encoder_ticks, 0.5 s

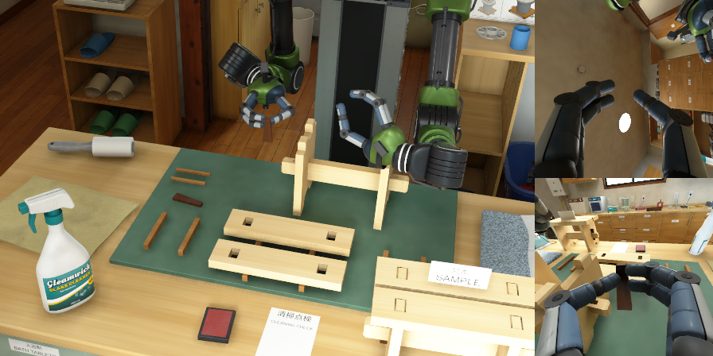R joints 11 -17 143 68 -78 48, 495 -139 204, 94 25 -21, 26 -97 1, 6, tips 0 -13 128, 12 10 130, -12 11 130. L joints 4 33 81 93 -108 -88, 562 54 325, -42 -73 53, 14 -63 -76, 26, tips 0 22 146, 12 -21 146, -12 -21 146. Torso joints 559. Base. Camera 1877 193 1058, -79 -19 -58, -24 97 2
2172,1855,3679,2817,1165,2597,6,0,-13,128,12,10,130,-12,11,130,2096,2423,2967,3105,821,1043,26,0,22,146,12,-21,146,-12,-21,146,559,0,0,2048

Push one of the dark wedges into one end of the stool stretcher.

2155,1926,3574,2970,1144,2061,0,0,2,119,12,-2,122,-12,-1,122,2096,2423,2968,3105,821,1043,26,0,22,146,12,-21,147,-12,-21,147,559,0,0,2048
